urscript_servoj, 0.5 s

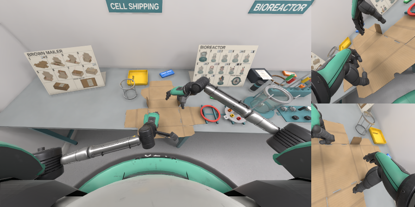R joints 32 43 -50 101 54 -58 -6, 452 -119 109, -6 -6 -100, 66 74 -9, 96, tips 15 -12 123, 21 106 124, 4 106 125, -13 107 122, -27 102 103. L joints 19 31 -74 119 -17 -78 73, 321 2 79, 14 -1 -99, -98 12 -14, 22, tips 16 -21 106, 17 -72 107, 6 -44 73, -10 -40 65, -21 -40 58. Torso joints 372. Base. Head 0 54. Camera 82 0 639, 56 0 -83, 0 -100 0
servoj([0.5643, 0.7479, -0.8773, 1.7644, 0.9392, -1.0191, -0.1028]) # right
rq_move(0) # right
set_thumb([0.015, -0.012, 0.123]) # right
set_index([0.021, 0.106, 0.124]) # right
set_middle([0.004, 0.106, 0.125]) # right
set_ring([-0.013, 0.107, 0.122]) # right
set_little([-0.027, 0.102, 0.103]) # right
servoj([0.3248, 0.5446, -1.2863, 2.0814, -0.3021, -1.3650, 1.2683]) # left
rq_move(198) # left
set_thumb([0.016, -0.021, 0.106]) # left
set_index([0.017, -0.072, 0.107]) # left
set_middle([0.006, -0.044, 0.073]) # left
set_ring([-0.010, -0.040, 0.065]) # left
set_little([-0.021, -0.040, 0.058]) # left
set_torso([0.372])
set_base([0.000, 0.000, 0.0000])
set_head([-0.0003, 0.9481])

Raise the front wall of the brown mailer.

servoj([0.6160, 0.5876, -0.9897, 1.5693, 0.9187, -0.9627, -0.3470]) # right
set_thumb([0.015, -0.013, 0.123]) # right
set_index([0.021, 0.105, 0.124]) # right
set_ring([-0.012, 0.106, 0.122]) # right
set_little([-0.028, 0.105, 0.102]) # right
servoj([0.1999, 0.4927, -1.4316, 1.9514, -0.7009, -1.3119, 1.4802]) # left
rq_move(181) # left
set_thumb([0.016, -0.017, 0.106]) # left
set_index([0.016, -0.077, 0.108]) # left
set_middle([0.006, -0.043, 0.074]) # left
set_ring([-0.010, -0.040, 0.067]) # left
set_little([-0.022, -0.039, 0.059]) # left
